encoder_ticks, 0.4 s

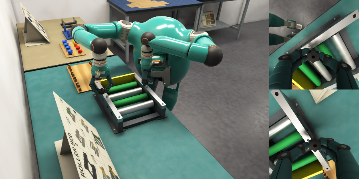R joints 116 57 -72 86 -81 96 -54, 562 -148 136, 1 0 -100, 33 -94 0, 25, tips 0 -20 145, 12 22 146, -12 21 146. L joints 119 47 -68 114 -77 94 104, 397 21 134, 1 -1 -100, 99 16 1, 25, tips 0 21 145, 12 -20 146, -12 -22 146. Torso joints 391. Base. Camera 1360 319 765, -78 -29 -56, -36 93 2
3370,2700,1231,3030,1125,3145,1436,25,0,-20,145,12,22,146,-12,21,146,3407,2586,1273,3347,1170,3121,3226,25,0,21,145,12,-20,146,-12,-22,146,391,0,0,2048

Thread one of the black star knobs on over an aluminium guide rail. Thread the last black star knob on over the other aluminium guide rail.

3363,2697,1256,3030,1115,3162,938,10,0,9,129,12,-2,137,-12,-4,136,3459,2602,1221,3344,1202,3079,3725,10,0,-9,130,12,4,136,-12,4,135,388,0,0,2048
